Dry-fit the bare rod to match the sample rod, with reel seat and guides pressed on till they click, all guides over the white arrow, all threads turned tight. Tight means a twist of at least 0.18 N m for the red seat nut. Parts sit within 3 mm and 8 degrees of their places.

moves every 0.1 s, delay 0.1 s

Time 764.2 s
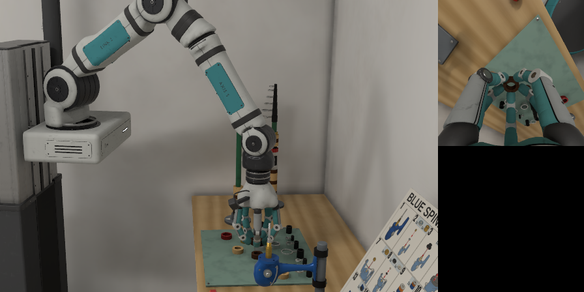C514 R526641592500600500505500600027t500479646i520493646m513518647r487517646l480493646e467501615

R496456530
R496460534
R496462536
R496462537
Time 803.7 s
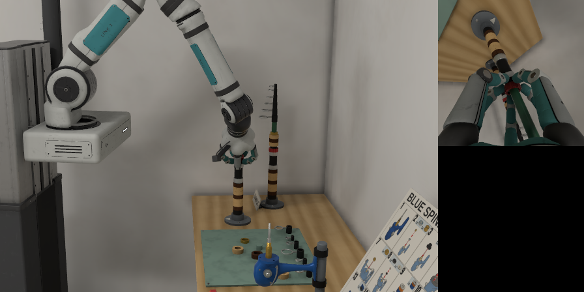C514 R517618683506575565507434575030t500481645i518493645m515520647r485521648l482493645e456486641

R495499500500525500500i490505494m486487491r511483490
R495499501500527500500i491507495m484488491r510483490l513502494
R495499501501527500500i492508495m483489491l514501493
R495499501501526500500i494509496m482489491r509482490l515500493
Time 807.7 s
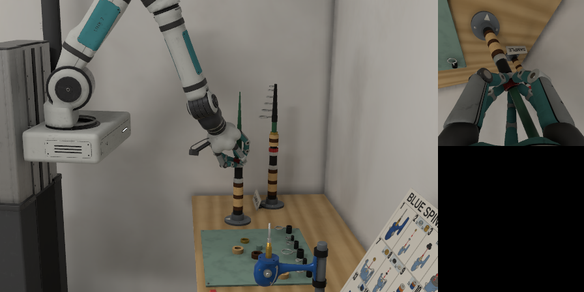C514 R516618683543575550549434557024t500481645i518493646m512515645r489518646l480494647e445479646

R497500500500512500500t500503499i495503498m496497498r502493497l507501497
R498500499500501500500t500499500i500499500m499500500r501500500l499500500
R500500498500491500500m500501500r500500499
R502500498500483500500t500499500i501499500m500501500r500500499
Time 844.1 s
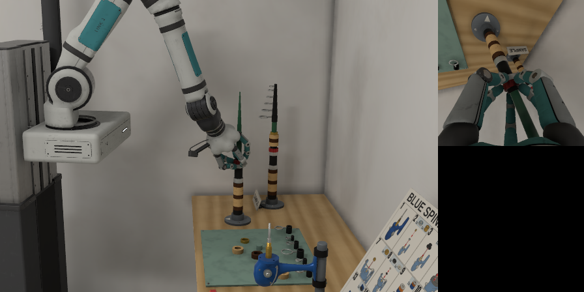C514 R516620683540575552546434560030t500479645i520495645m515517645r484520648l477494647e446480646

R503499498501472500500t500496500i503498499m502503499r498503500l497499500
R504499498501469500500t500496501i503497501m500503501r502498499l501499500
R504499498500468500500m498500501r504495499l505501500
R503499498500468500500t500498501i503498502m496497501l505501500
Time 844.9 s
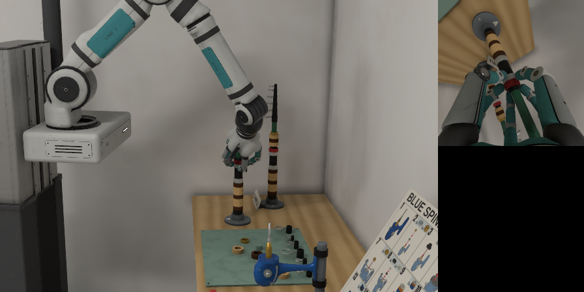C514 R518619683488575565487434574032t500475646i524492646m514520647r486518647l481493647e462491641

R498500500500495500500t500509495i487504493m491486491r511487491l514505492
R498499499500500500500t500506497
R497499498500507500500r510489493l513506493
R496499498501515500500
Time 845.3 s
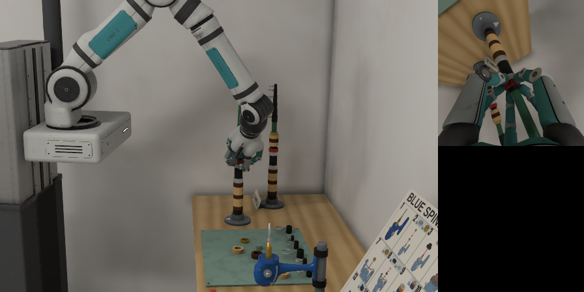C514 R518619683486576564483435574026t500480644i520493644m513519646r487516646l483493645e463492642

R494499499501524500500i490504495
R493499500500532500500r510488492
R493499500500535500500i491505495m489490493
R493499501501534500500i491506495m489492494
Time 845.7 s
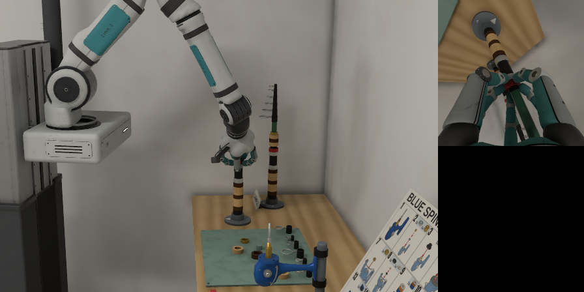C514 R518619683512576565513434574026t500480644i519492644m515516645r488517646l482493646e457487641

R494499501501531501500m488494494r508486491
R495500501500527501500i492506496m488496495r507486491l514505492
R495499501500525500500m487497496r506484491l515504492
R495499501500524500500
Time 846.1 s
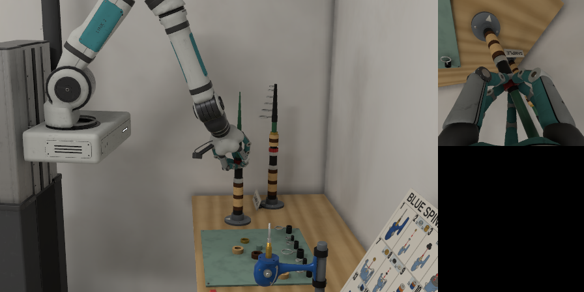C514 R517619683537575554543434562026t500480644i518493644m514514644r489519647l480493646e449481645

R496499501500523500500t500504498i494506496m487499496r505482490l516504491
R496499500501520500500
R497500500501512501500i495506497r508482489
Rm487500497r507483490l517504491
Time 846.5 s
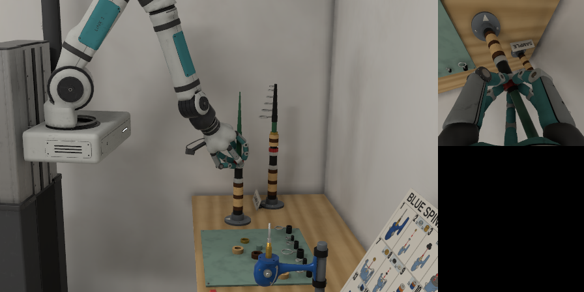C514 R516619684552575541559434547025t500480644i518494643m514515644r487518647l480493646e444479649

Rt500504499i496505498
Ri496504498r506482490
hold
Rt500502499i497503498m492499498r505487493l512503494
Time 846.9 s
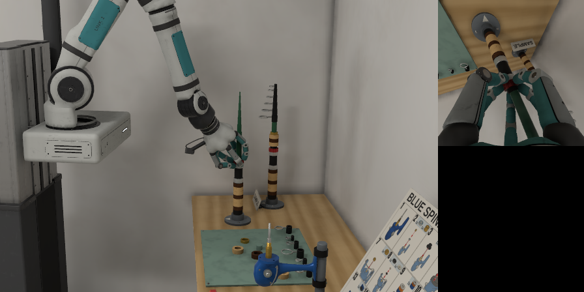C514 R516619684552576540560435546025t500480644i518495644m513515645r486518647l480493646e443479650

R499500499500498500500t500501499i499501499m497500499r502496498l504501498
R500499499501495500500t500499500i501500500m500501500r500501500l499500500
R501499499501489500500
R502499498500483500500t500499500i501500500m500501500
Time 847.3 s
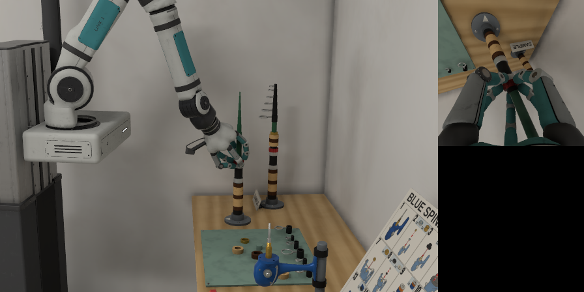C514 R516619684549576543557435550028t500479644i519494644m514515645r485519648l479492646e444479649

R503499498501479500500t500499500i501500500m501501500r500501500l499500500
R503498498501476500500t500497500i504499500m502503500r499503500l497500500
R502498498500475500500t500491501i509496501m504508501r495507499l491498500
R503498498500472500500t500485501i514495502m506511501r493509499l487497500
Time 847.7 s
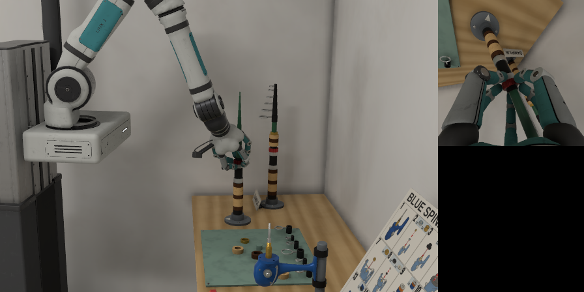C514 R517619684532575557537434566033t500476645i522494644m516517645r485521648l476491647e448481645

R503498498501468500500t500485501i511496502m505510501l491498500
R503498497501465500500t500502501i499500501m498500501r502498500l503502500
R503498498500464500500t500509501
R502498498500467500500l506502500
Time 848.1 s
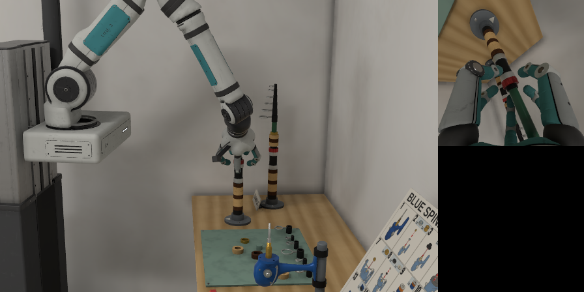C514 R518619684501575566501434575049t500466647i530490646m519525646r481526647l469490647e457487642

R501499499500471500500
R501499500500479500500i499500501
R501499500500487500500t500501500i501500501
R500498499500494500500t500504500i498501500m498497500r502497500l503501500
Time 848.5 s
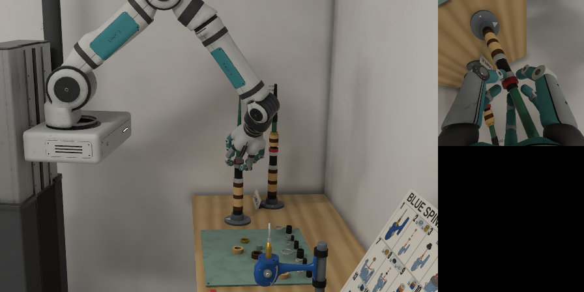C514 R518618683476575561473434570040t500472647i527491647m516522646r484523647l473491647e465494643

Rt500507500i494502500m496495500r504494500l507502500
Rt500510500i491503500m494492500r506492500l510503500
Rt500500499i489503500m494491500r507491500l511504500
Ri494502500m499498500r502497500l501500500
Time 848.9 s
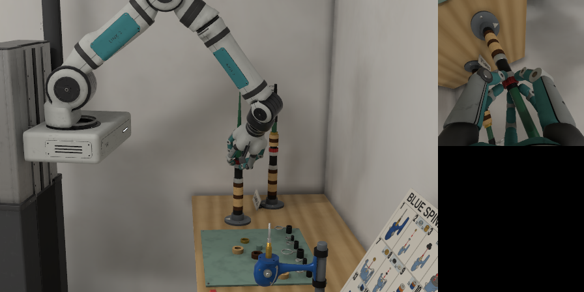C514 R518618683474575560471434569029t500477648i521493647m513518647r487518648l479493648e466495643

Rt500510496i493502496m495493495r505492495l509503495
Rt500521491i480507487m487483487r513482486l522507486
Rt500528485i469511476m480474477r520474476l533511476
R498499500500503500500t500529483i467511475m479472475r521472474l535511474
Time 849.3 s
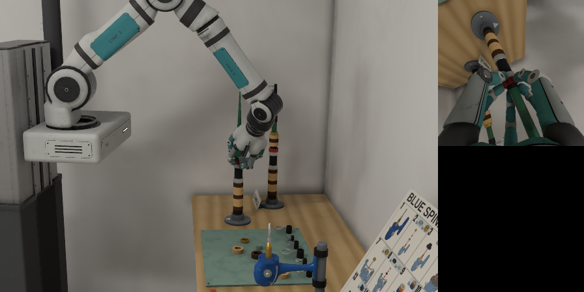C514 R518618683474575560471434570026t500478647i519494647m512516647r488516647l481494647e466495643

R497499500500509500500i468510476l534510474
R496499500501516500500m478473475l534508474
R496499500501520500500r521472474
R496499500500523500500
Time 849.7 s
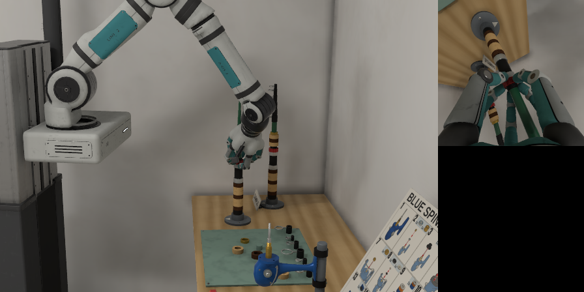C514 R518618683485575564483434573025t500479647i518494646m514514646r489517647l481495647e464493642

R495499500500524500500m476477477
R496499501501523499500m474479477r518469474l535507474
R496499501501523500500
R496499502500524500500t500527484m473483479r516467474l535506474
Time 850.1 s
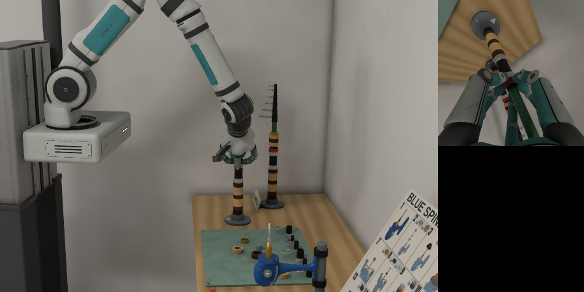C514 R517618683508575565508434575024t500479647i518494646m515510645r492519647l480495647e457487641

R496498502500524500500i470510478m472484480r515466474l536505474
R497499501501521500500i471511479m472486481
R499500502501516500500t500523486i475511481m474486482r516466473l533509476
R500500502501510500500t500509495i488505492m489492493r509482489l517505491
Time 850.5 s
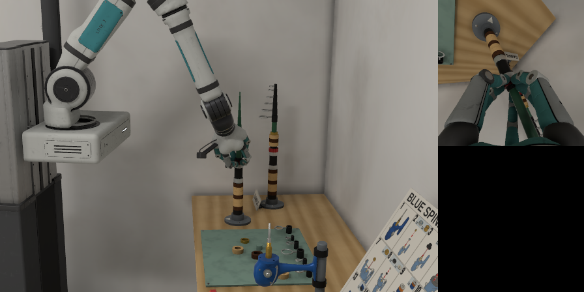C514 R516618683527576559532435569021t500484645i514494645m513508644r491521649l482492646e450482643

R501500502501505500500t500497501i501500500m501500500r500499499l500501500
Rt500496501m501501500l500499500
Rt500497501i501500500r499499499l500499500
Rt500498501i501500500m499502500r499499499l500500499
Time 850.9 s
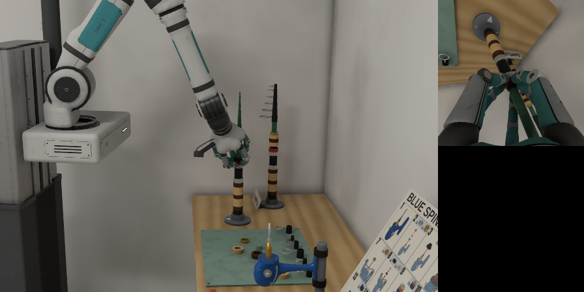C514 R516618683531576557536435567025t500481645i516492645m516508644r490522649l480492647e448481644

Rt500497501i502500500m500502500r499500499l499500499
Rt500493501i506499500m502507501r496503499l495499499
Rt500488501i512498501m504513502r492505499l491498500
Rt500489500i512499501m502514502r493503499l491498500
Rt500496500i507500501m501509502r496501499l496499500
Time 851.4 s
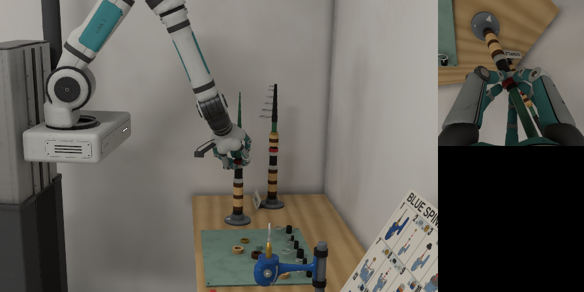C514 R517618683531576558536435567036t500473647i522491645m518515644r486524647l475491646e449481644

Rt500501500i502500501m499504501r499499500l499500500
Rr500499500
hold
hold
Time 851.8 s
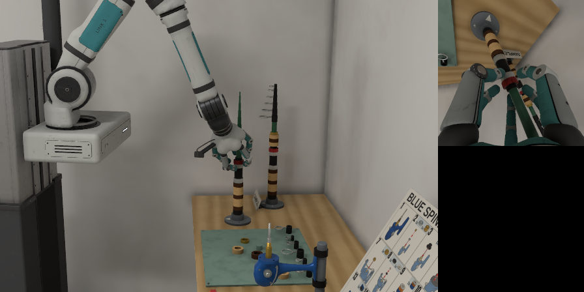C514 R517618683531576558536435566044t500470647i529491647m518524646r483525647l471490646e449481644

hold
R500498499500492500500
R501498499500483500500
R503499498501476500500
R503500498501471500500
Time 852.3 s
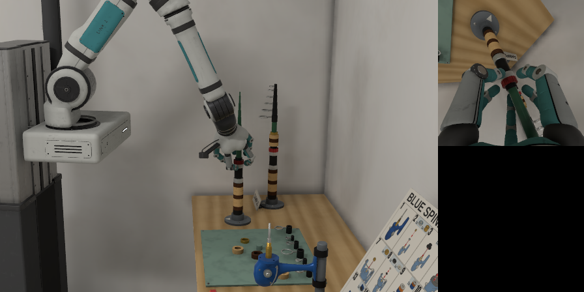C514 R517618684521576562524434572044t500470647i529491647m518524646r483525647l471490646e451483643

R503500498500468500500
R502499499500469500500
R501499499500474500500
R501499499500480500500t500502500i498501500r501498500
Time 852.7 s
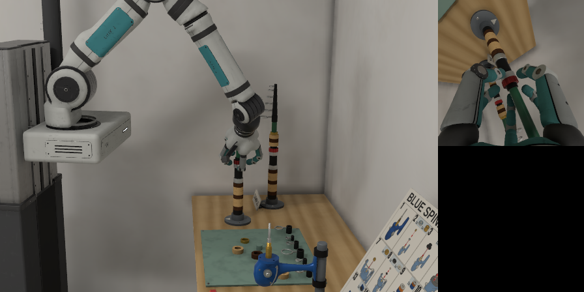C514 R518618683490575565489434575044t500470647i529491647m518524646r482525647l471490646e460490642

R500499499500489500500t500505500i495502500m497497500r503495500l504501500
Rt500508500i492503500m495494500r505493500l507503500
Rt500510500i490503500m494492500r506491500l510503500
Rt500508500i489504500m493491500r507491500l511504500
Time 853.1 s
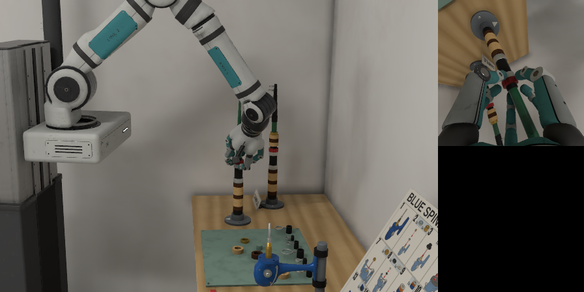C514 R518618683481575563479434572033t500475647i523493647m515520646r486520647l475492646e464493642

Rt500499499i494502499m496494500r503495499l510503500
Rt500507497i492502496m496495497r505493496l506502497
Rt500517491i480506487m489484488r513482487l519506488
Rt500526485i469510476m482476478r519473477l530510477
Rt500528483i466511473m480474475r521471473l533510474
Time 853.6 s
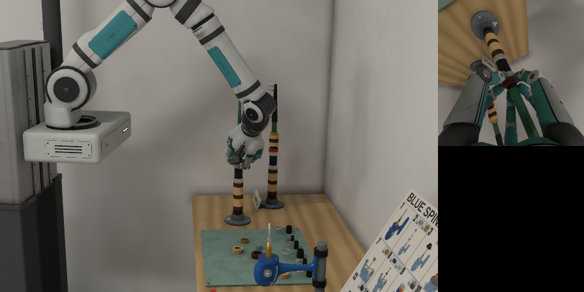C514 R518618683481575563479434573026t500477647i519494647m512515646r488516647l480494647e464493642

Rt500527484i467510475m480475477l532510476
R498500501500505500500
R497501502501511500500t500520488l530512477
R497501502501516500500
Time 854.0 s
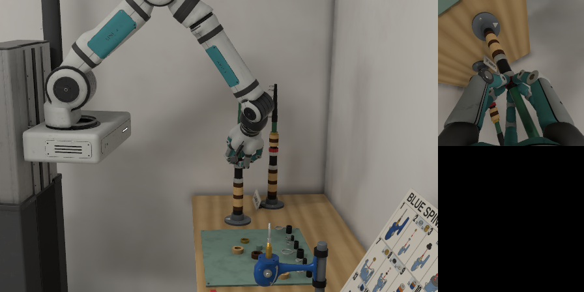C514 R518618682485576563483435574021t500483644i517495646m512514645r488517647l482494645e463492642

R496501502501520500500i469510476m479477477
R496501503501521500500
R496501503501522500500t500516490i470512476m477479478r521470472l530509477
R496501504501522500500t500516491m477480479r522469471l530508477
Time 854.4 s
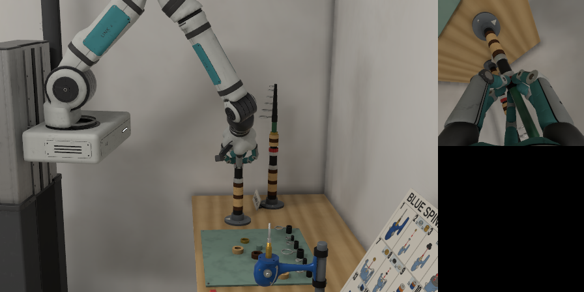C514 R517618682504576565504435576019t500485643i516493645m513511644r488517648l482496645e457487641

R497501504501521500500i471513477m476482480r521469472
R497501504501518500500
R498501504501513500500t500512493i478510484m482484485r516474479l524504484
R499501504501508500500t500504498i492504496m493496496r506490494l509501496
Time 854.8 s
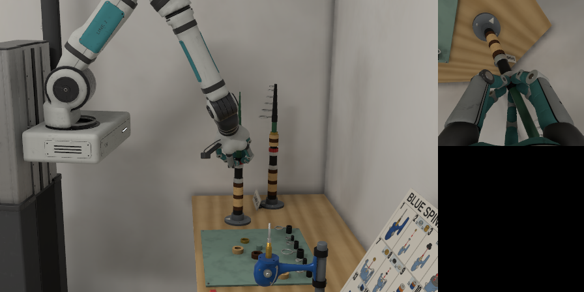C514 R517618682521576561525435572020t500485644i515493645m514510643r489519648l482498645e451483642

Rt500499500i501500500m500501500r499499499l500499500
Rr499499499l500498500
Rt500499500i501500500m500502501r499499499l500498500
Rt500499500i501501500m500502501r500500499l500498500
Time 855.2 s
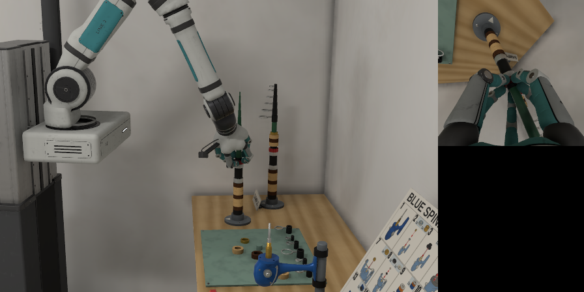C514 R517618682523576561528435571023t500483644i516491645m515510643r488520648l480497645e450482643

Rt500497500i503500500m501504501r499502500l498498500
R500502503t500491501i510499501m503510502r495506499l493495500
Rt500487502i513499501m505515503r494506499l490494501
Rt500487503i510499501m503513503r496503499l491494501
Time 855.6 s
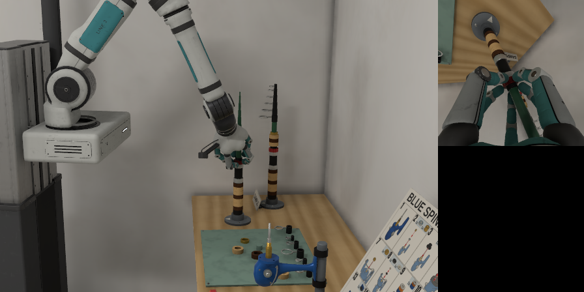C514 R517618683524576561528435570033t500477644i522491645m517516644r485523647l476494645e451482643

Ri504500501m501506502l496498501
Rt500499501m499501501r500499500l500500501
Rt500503500
Rt500503500l501500500
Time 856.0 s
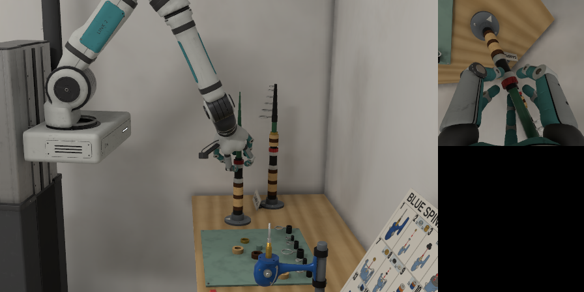C514 R517618683524576561528435570046t500468647i529490647m518525647r482525647l471491647e451483643

hold
hold
R498495498t500498500i502500500m501502500r499501500l499499500
R497492496t500497500i503499500m502503500r498502500l497499500
R496491491
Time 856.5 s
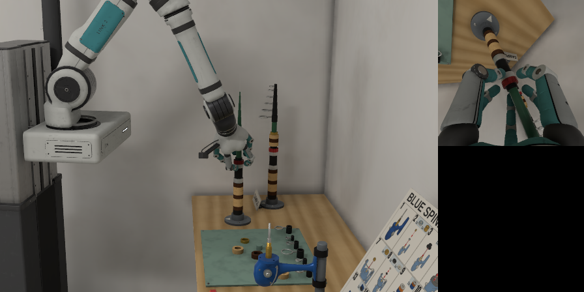C514 R517618683524576561528435570044t500470647i529491647m518524647r482524647l471491646e450482643

R494492485498499500500t500501500i501500500m500501500r500501500l499500500
R490492473496498501500t500501500i499500500m499499500l501500500
R488493463494497502500r500499500
R493501461491493503500
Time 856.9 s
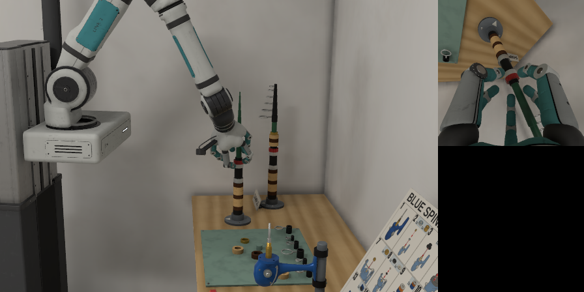C514 R514614676523578559528437572048t500469647i531490647m519526647r481526647l469490646e446479640

R499511465489489504500
R503517468488487504500
R503519469487486503500
R502518470487486502500
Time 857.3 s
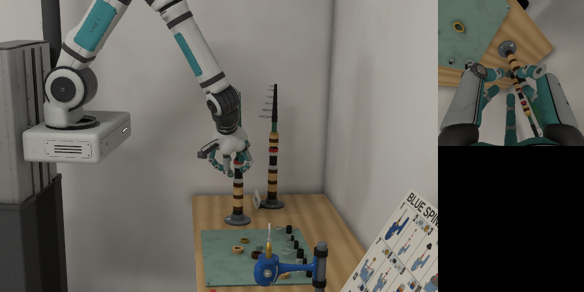C514 R513618660511586549519450584047t500469647i530490647m518525647r481525647l470490646e448481636

R502518471488486501500
R502518471488486500500
R503518470487486499500
R502518471487486499500
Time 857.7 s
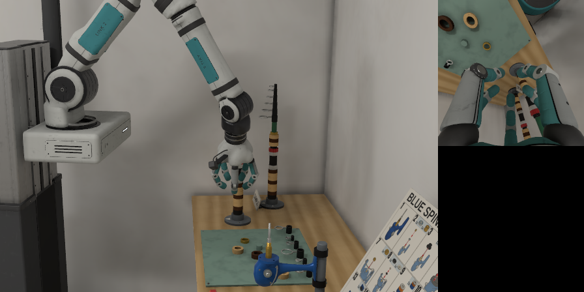C514 R514627647500594534500466594047t500469647i530490647m518525647r481525647l470490646e454485634

R501518471487487499500
R502518471487487498500
R502519472488486497500
R500523474489487496500
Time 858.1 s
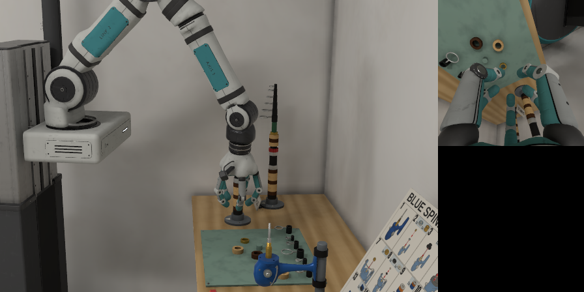C514 R515635633497599515480485597047t500469647i530490647m518525647r481525647l470490646e460490633

R500528478490489496500
R500528486494494498500
R499524494497498499500
R498514499
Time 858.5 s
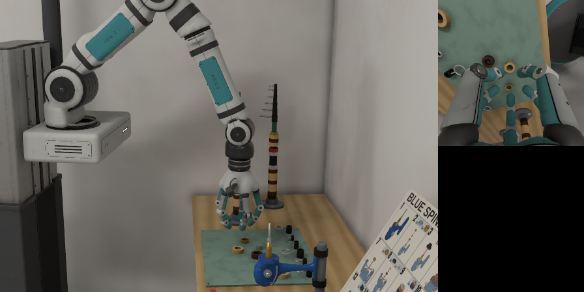C514 R516647624499600501464498593047t500469647i530490647m518525647r481525647l470490646e466496631

hold
R499499500
hold
hold
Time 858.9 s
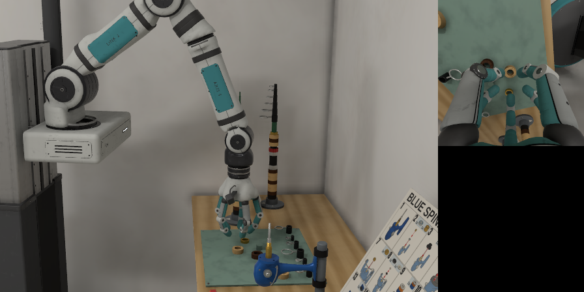C514 R515651623500600500464500593047t500469647i530490647m518525647r481525647l470490646e468498631

hold
R499507499
R499515499
R499521499
R499523499t500502500i498501500m499498500r502498500l501501500
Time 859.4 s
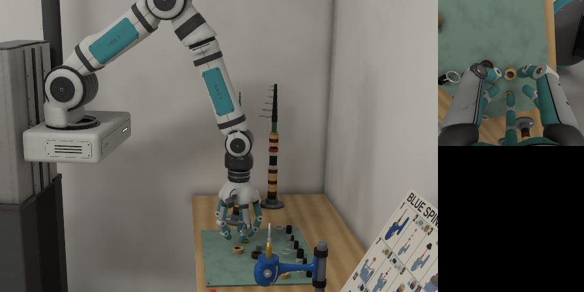C514 R515654623500600500464500593047t500469647i530490647m518525647r481525647l470490646e470501630

R499521499t500505500i495502500m497496500r504496500l504502500
R499516500t500509500i492503500m495493500r506493500l508503500
R500509500t500510500i490503500m494491500r504495500l510503500
Rt500505500i495502500m497496500r503495500l505501500
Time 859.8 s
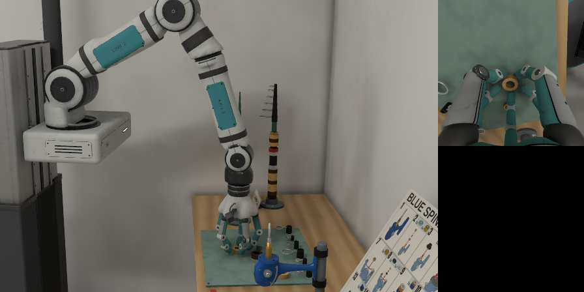C514 R515664623500600500464500593038t500474647i526492647m516522647r484522647l474492647e475507629

Rt500504500i495502500m497496500r503496500l505501500
R499497499t500503498i497501498m497497498r503496498l503501498
R498488499t500505497i494502496m496494496r504495496l506502496
R499477500
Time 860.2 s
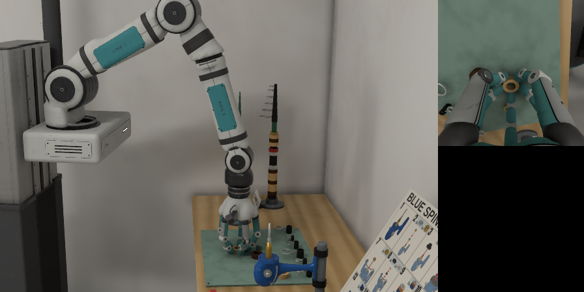C514 R516664623500600500464500593028t500479647i520493647m513518647r487518648l479493647e476508629

R499463501t500504498i496501498l505502498
R499453503
R500448506500502500500r503496498
R500448511500503500500
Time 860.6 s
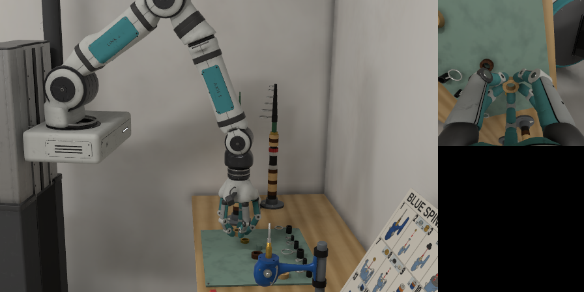C514 R516649624500600500464500593026t500479646i519493646m513517646r487518646l479493646e467497631

R500449516500504501500
R500450520501505501500
R500451524501506500500
R499452525500507500500
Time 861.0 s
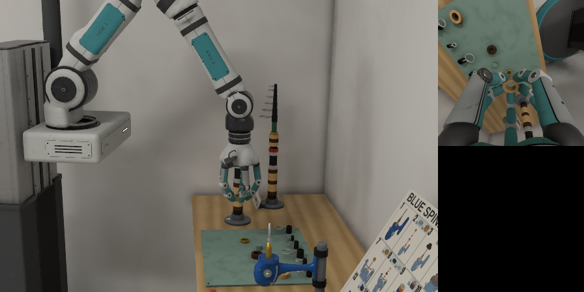C514 R516626631500600500470500595027t500479646i519493646m513517646r487518646l479493646e452484636

R500453526500507501500
R501453526501507501500
R500453526501507500500
R500453526500507500500
